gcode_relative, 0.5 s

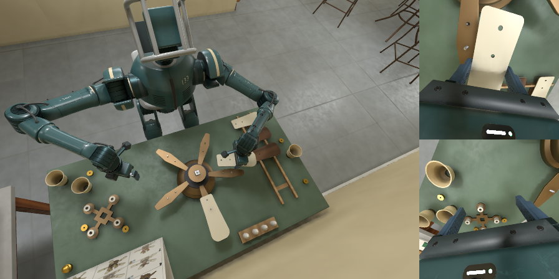R 381 -298 196, 0 0 -100, 56 83 0, 110. L 468 203 131, 0 0 -100, -96 29 0, 70. Base. Camera 681 -127 1024, -36 25 -90, 37 92 11

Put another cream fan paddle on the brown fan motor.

T2 G91 G1 X47.9 Y-7.9 Z-10.2 A-0.3 B0.2 C0.0 S60.5
